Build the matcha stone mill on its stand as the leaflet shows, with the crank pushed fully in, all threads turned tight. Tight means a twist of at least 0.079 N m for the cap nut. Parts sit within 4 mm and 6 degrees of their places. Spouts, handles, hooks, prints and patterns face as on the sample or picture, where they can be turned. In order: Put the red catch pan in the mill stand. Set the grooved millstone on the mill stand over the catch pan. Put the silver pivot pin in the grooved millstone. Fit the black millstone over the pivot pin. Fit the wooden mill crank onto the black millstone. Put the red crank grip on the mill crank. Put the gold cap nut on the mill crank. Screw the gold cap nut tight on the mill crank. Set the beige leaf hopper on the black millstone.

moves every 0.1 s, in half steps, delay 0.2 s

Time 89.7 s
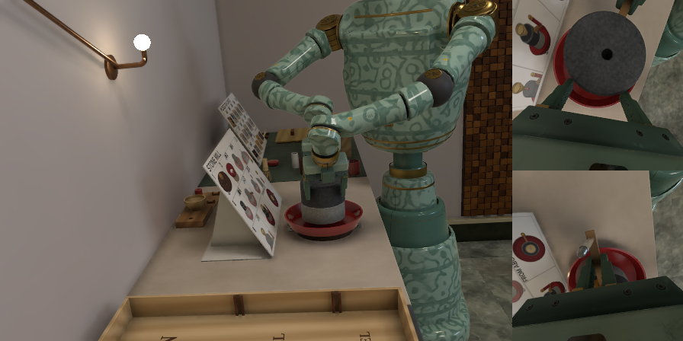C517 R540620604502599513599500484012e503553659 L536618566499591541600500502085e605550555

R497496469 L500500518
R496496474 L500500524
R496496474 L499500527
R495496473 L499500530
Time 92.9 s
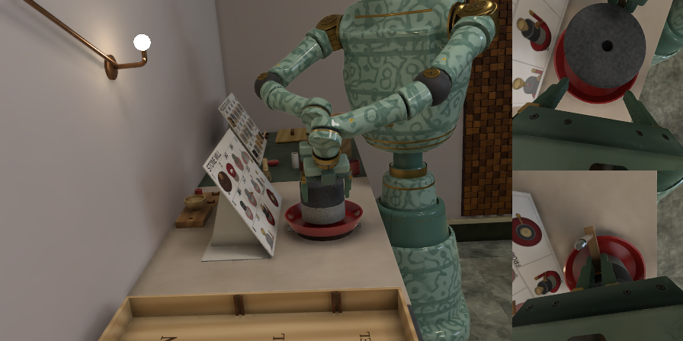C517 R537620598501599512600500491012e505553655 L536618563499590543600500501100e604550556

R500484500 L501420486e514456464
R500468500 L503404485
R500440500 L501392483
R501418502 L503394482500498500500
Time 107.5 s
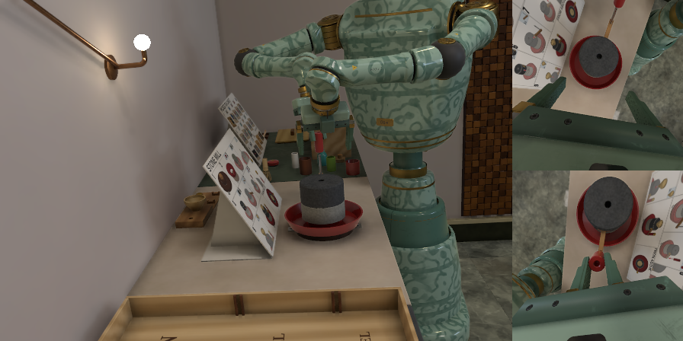C517 R539590609508596473404501473024e490534681 L536583557499591542600500502110e608532545

R500556500
R501550502
R501542502501500502500
R501528502
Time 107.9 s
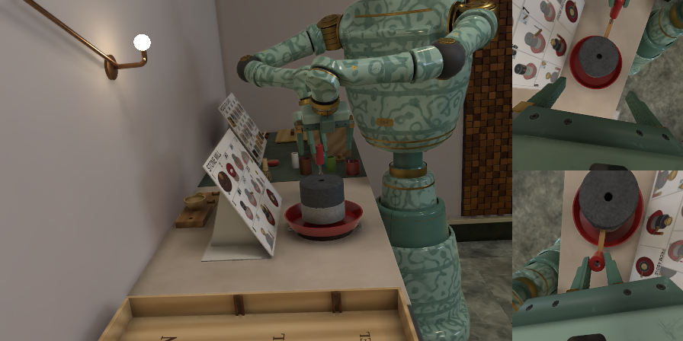C517 R539601608508596473404501473024e492540682 L536583557499591542600500502110e608532545

R501516502
hold
hold
hold
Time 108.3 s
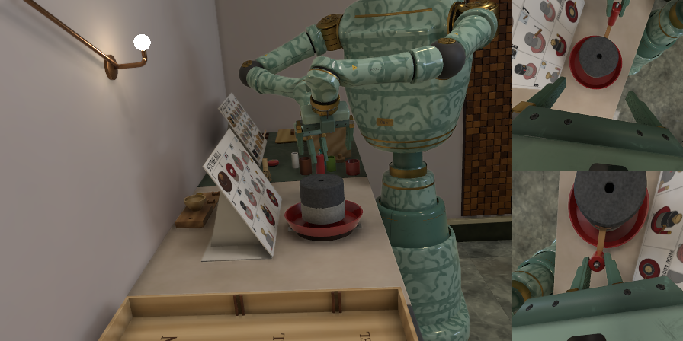C517 R539607609508596474404500473024e493544682 L536583557499591542600500502110e608532545

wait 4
R501500502500500500517
hold
hold
hold
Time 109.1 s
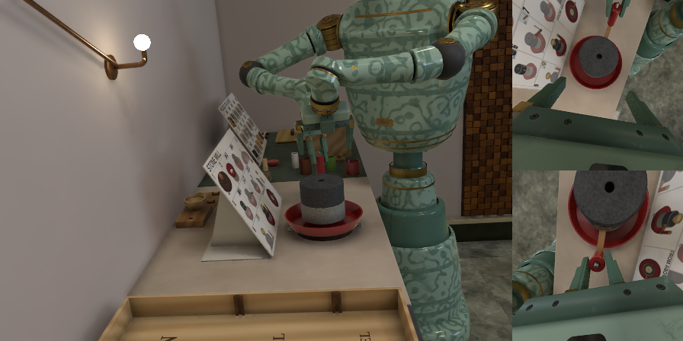C517 R539608609508596474404500473041e493544682 L536583557499591542600500502110e608532545

R500490500
R500476500
R501456502
R501440502
R500436500
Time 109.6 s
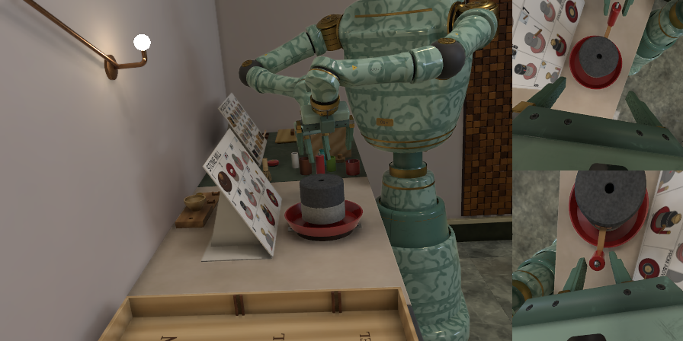C517 R539606609508596474404500473041e493543682 L536583557499591542600500502110e608532545

R500448500
R500468500
R500486500
hold
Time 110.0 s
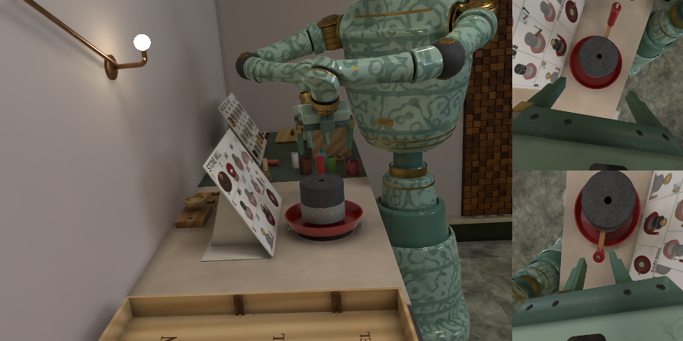C517 R539594609508596473404500473041e490536681 L536583557499591542600500502110e608532545

hold
R479500515500504500500
R452502533500506500500
R429504550500508500500
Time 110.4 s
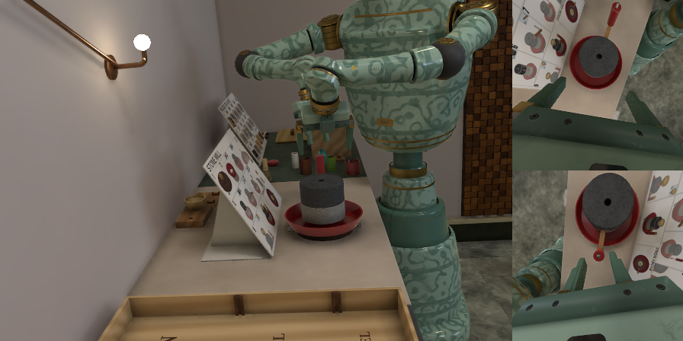C517 R539592609508596474404500473041e490535681 L536583557499591542600500502110e608532545

R417506560502512499500
R412508570502518499500
R418512576502522499500
R424516583503528500500
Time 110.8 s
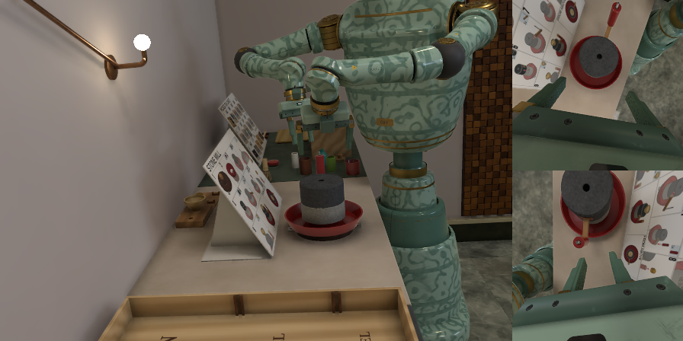C517 R523593620506596473402501481041e490532703 L536583557499591542600500502110e608532545

R426518589503536500500
R429520592503538500500
R432520593503538500500
R432520595503540500500
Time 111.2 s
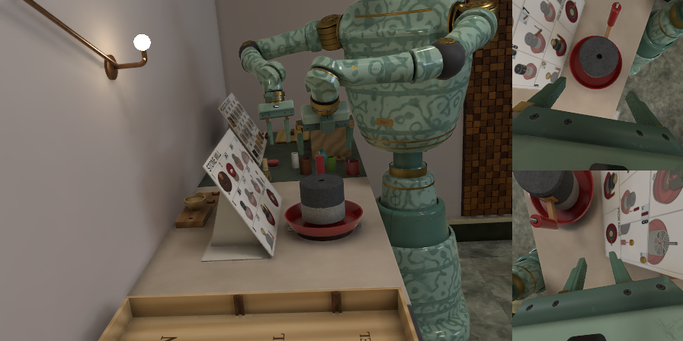C517 R508596635502597474400502499041e494528719 L536583557499591542600500502110e608532545

R433520591503540500500
R431524583504540499500
R427528568504540499500
R423536548503540500500
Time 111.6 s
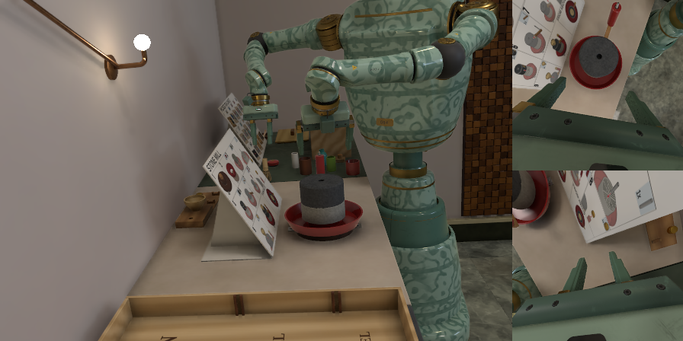C517 R494601654495597476404502527041e503522735 L536583557499591542600500502110e608532545

R420542526503538500500
R418546512503538500500
R415546505503540500500
R415546502503540500500
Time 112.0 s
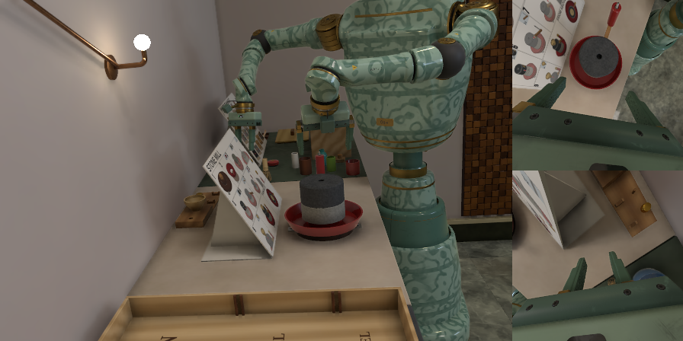C517 R478608665490597480416502554041e504521737 L536583557499591542600500502110e608532545

R415548502503540500500e471528448
R415550502503540500500
R415546499503538500500
R418546502503538500500
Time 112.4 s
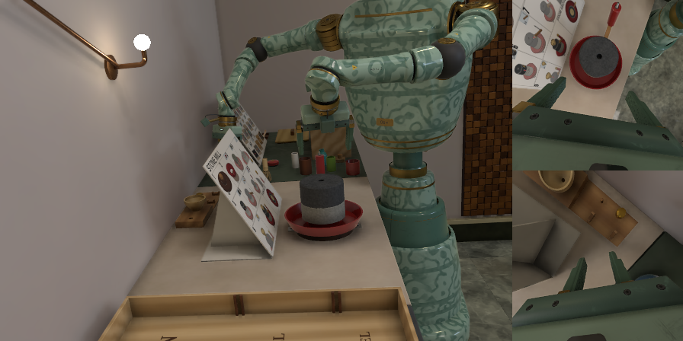C517 R460619666486598486435502576041e499528728 L536583557499591542600500502110e608532545

R421544500503538500500
R432538500503532500500
R446530499501524502500
R469516498500514500500
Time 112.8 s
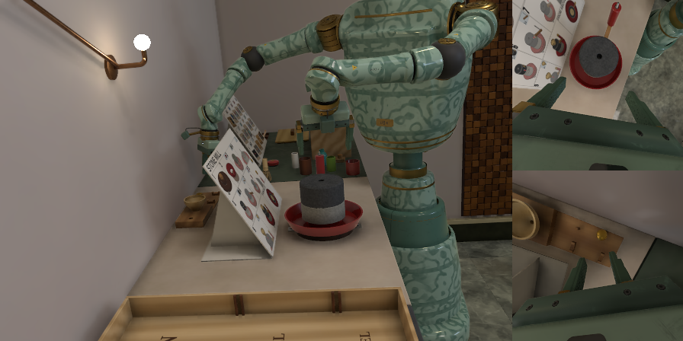C517 R442628667484598492458500591041e494535715 L536583557499591542600500502110e608532545

R490504498500506500500
hold
hold
R502500499
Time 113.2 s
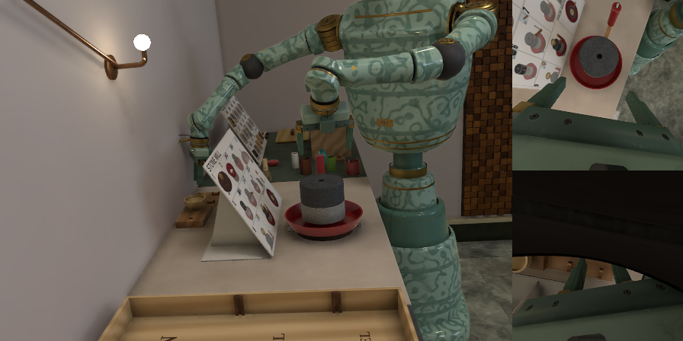C517 R435633667483598495469500595041e493540707 L536583557499591542600500502110e608532545

hold
hold
hold
R502510499
R500522497
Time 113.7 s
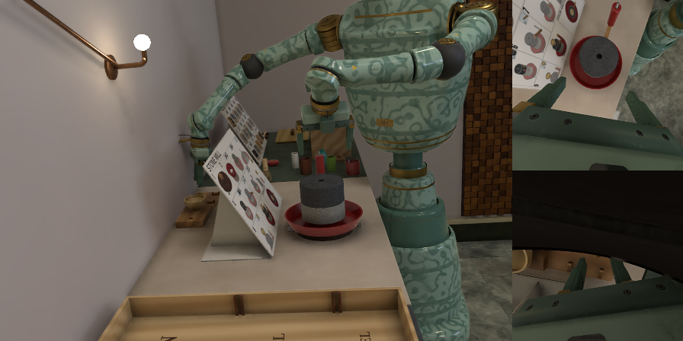C517 R435633667483598495469500595041e493540707 L536583557499591542600500502110e608532545

R497536497
R497542497
R500544497
R499538498
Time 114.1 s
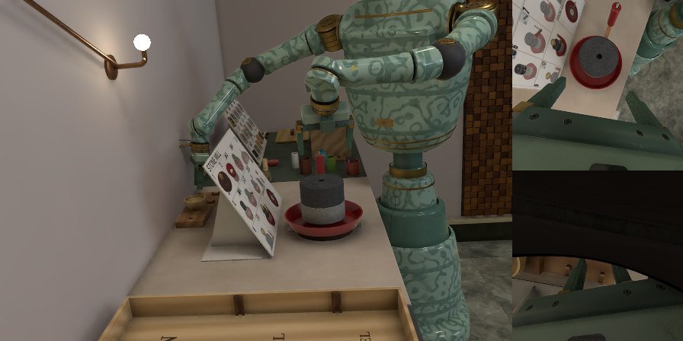C517 R434638666483598495469500595041e493543704 L536583557499591542600500502110e608532545

R497528500
R500516500
R500506500
hold
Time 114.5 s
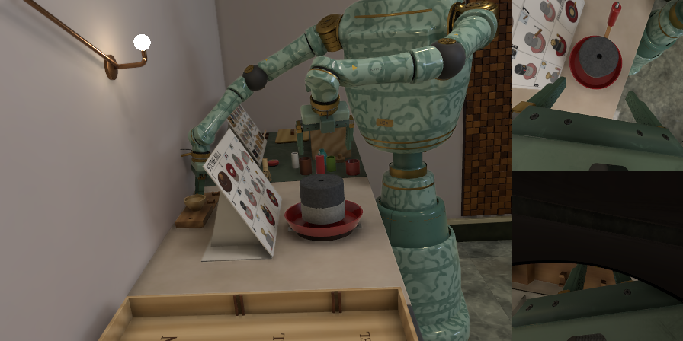C517 R434646666483598495469500595041e495549698 L536583557499591542600500502110e608532545

hold
R500498500500500500477
hold
hold
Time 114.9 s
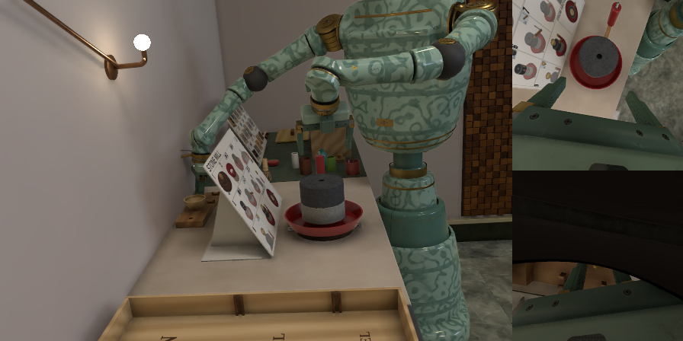C517 R434646666483598495469500595025e495550697 L536583557499591542600500502110e608532545

hold
R501498502500500500492
R501490502
R501480502
R500466500
R500454500
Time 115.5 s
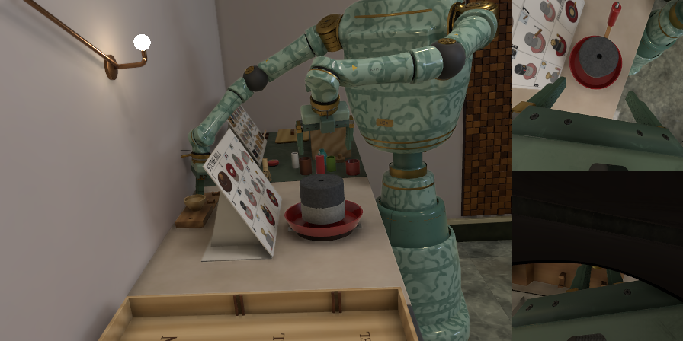C517 R434646666483598495469500595025e495550698 L536583557499591542600500502110e608532545

R500454500
R500460500
R503478500
hold
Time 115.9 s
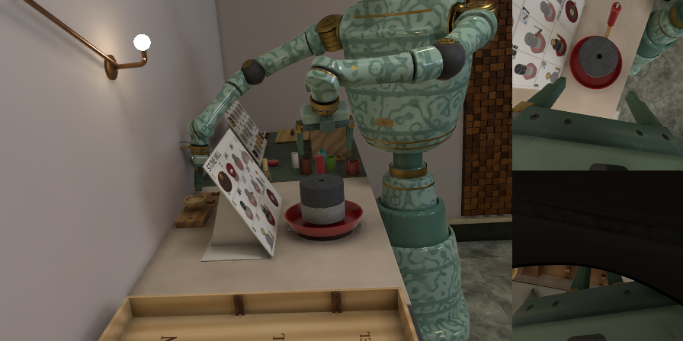C517 R434638666483598495469500595025e493544703 L536583557499591542600500502110e608532545

hold
R500498500
R503498500498498501500
R513492500498492501500
R528484499500486500500
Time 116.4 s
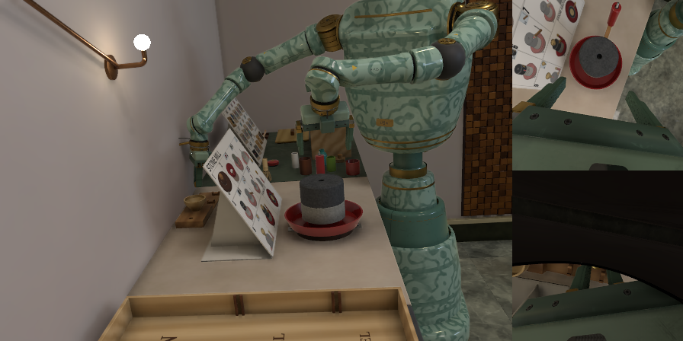C517 R434635666483598495469500595025e493542705 L536583557499591542600500502110e608532545

R548472501500478500500
R565464499500470500500e506458556
R575460499502464499500
R581458499502460499500
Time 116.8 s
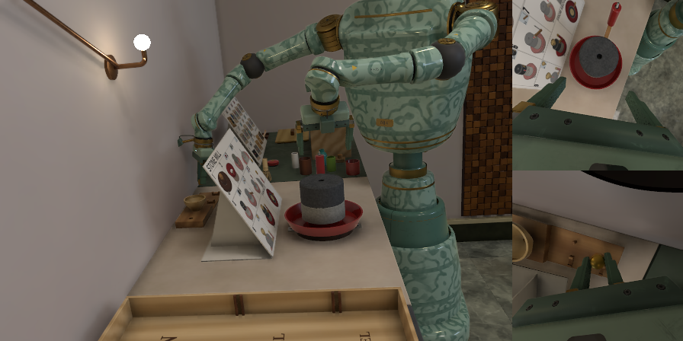C517 R439632666483598493460500592025e494539711 L536583557499591542600500502110e608532545

R584458499500460497500
R582456498499460498500
R584456499499460498500
R584456499502460499500
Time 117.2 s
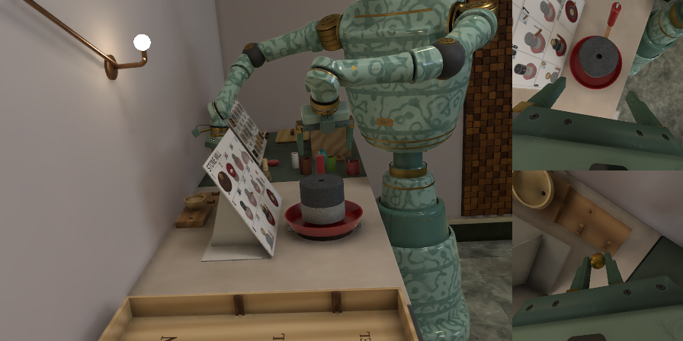C517 R456624665485598489437499578025e496530723 L536583557499591542600500502110e608532545

R582458498502460499500
R583456495502458499500
R579458488500460497500
R573458474500460497500
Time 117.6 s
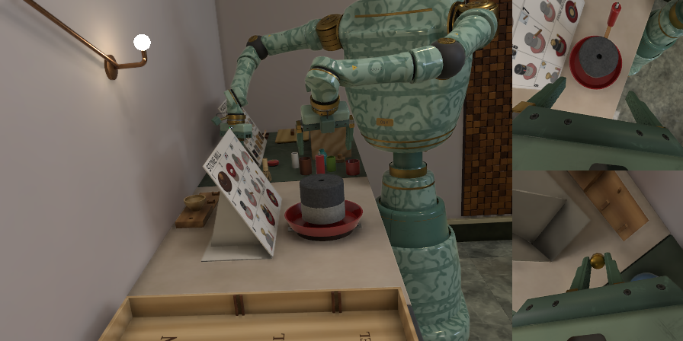C517 R473615665489598486417499556025e501525732 L536583557499591542600500502110e608532545

R567460456499460498500
R564460440500460500500
R561460430500460500500
R558460426502460499500
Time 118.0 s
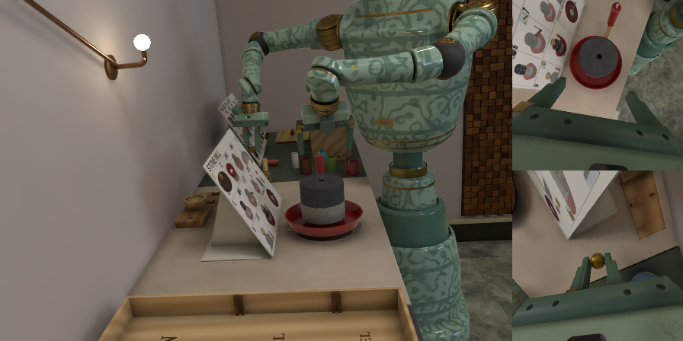C517 R488606660494598483405500530025e502523735 L536583557499591542600500502110e608532545

R557460425502460499500
R558462426500460500500e468512432
R558462426499460498500e469504427
R560464425499460498500
